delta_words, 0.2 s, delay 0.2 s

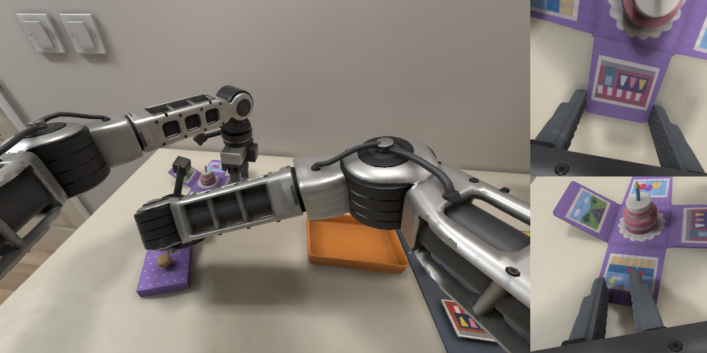R -176 362 368, -16 58 80, 98 0 19, 22. L -64 364 444, 0 100 0, 19 0 98, 62. Base. Head 5 38. Camera 378, 0 61 79, 100 0 0

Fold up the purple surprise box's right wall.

R right 1 down 3 tipnear 1 L left 4 up 17 away 1 close 2 B500500500
